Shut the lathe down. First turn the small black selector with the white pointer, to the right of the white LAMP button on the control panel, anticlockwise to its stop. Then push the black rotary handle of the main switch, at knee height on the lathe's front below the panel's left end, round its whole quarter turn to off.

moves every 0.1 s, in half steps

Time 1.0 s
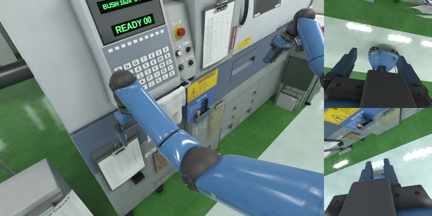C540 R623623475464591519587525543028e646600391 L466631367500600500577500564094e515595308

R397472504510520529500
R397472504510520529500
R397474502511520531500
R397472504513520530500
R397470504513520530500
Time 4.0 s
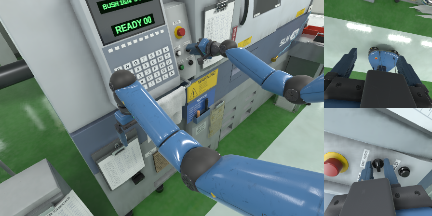C540 R527605489437527573553583515028e607600380 L466631366500600500577500564094e515596308

hold
hold
R502500500500502500472
R500500500
hold
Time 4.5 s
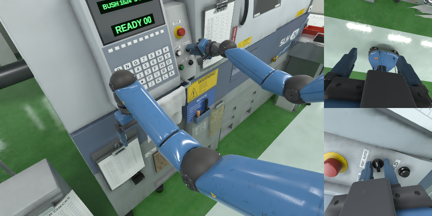C540 R527605489438527573553583515028e607600380 L466631366500600500577500564094e515596308

hold
hold
hold
hold
hold
hold
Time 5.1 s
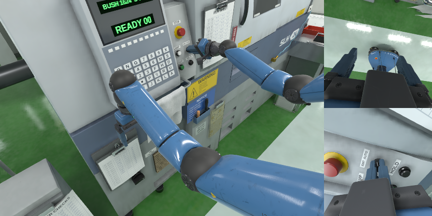C540 R527605489438527573553583515008e607600380 L466631366500600500577500564094e515595308

hold
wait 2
R502500500514492484500
R502500500529486465500
R502500500541482451500
R502500500550478442500
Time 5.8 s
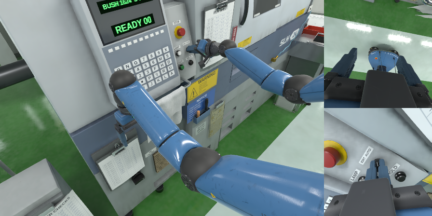C540 R527605489438527573569564535008e607600380 L466631366500600500577500564094e515596308

R502500500553476437500
R502500500551478440500
R502500500541482451500
R502500500531486465500
R502500500521490479500
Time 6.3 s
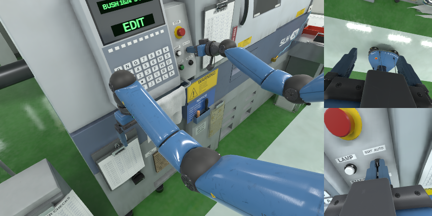C540 R527605489438528573577504564008e607600380 L466631366500600500577500564094e515596308

R502500500511494490520
R502500500504498499500
R502500500500500502500
R502500500500500502500
hold
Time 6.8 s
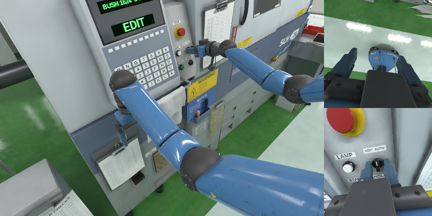C540 R527605489438527573576500565028e607600380 L466631367500600500577500564094e515596308

hold
hold
hold
R500498500
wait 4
R500498498
hold
hold
hold
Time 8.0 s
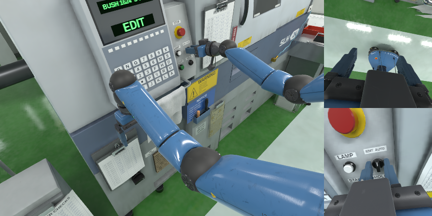C540 R527605489437527573576500565028e607600380 L466631366500600500577500564094e515596308

R510494488 L501486504507500505460
R521490477 L499472508516500512460
R536484458 L500462512521500519460
R550478440 L502454514526500522500
R555476433 L502450514528500522460
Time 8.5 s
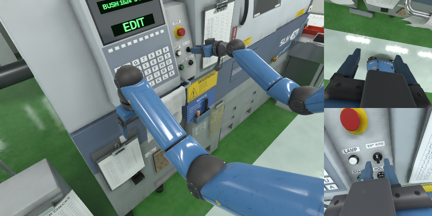C540 R535601481437527573576500565028e612609373 L466623369487598515577500564071e519601305

R555474433500500500540 L502450514528500522460
R553476435500500500540 L500450516528500522460
R553476437500500500540 L499450518528500522460
R553476437500500500540 L500450516528498522472
R551478440500500500540 L502450516528498522500
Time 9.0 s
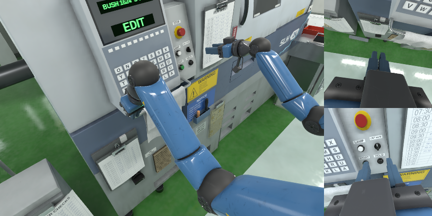C540 R549595464438527573576500565040e622621361 L466610373468587537576500564006e524608301

R543482449500500500540 L502446516528500522500
R531486463500500500533 L502446514528500522500
R515492481 L500448514528500524500
L500448514528500524500
L500448514528500522500
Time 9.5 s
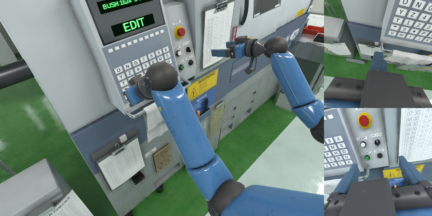C540 R557592454438527573576500565094e625624356 L466596377451565558576500565000e530614297

L502448514525500520500
L504454512523500519500
L503464508519500515500
L502480502509500509500
hold
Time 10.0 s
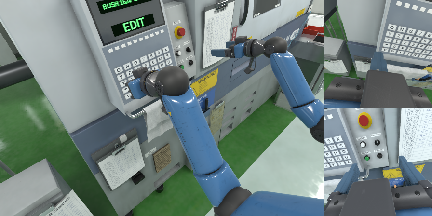C540 R557592454438527573576500565094e625624356 L467583380441542569576500565000e533617295

hold
hold
hold
hold
R502502498 L500502500
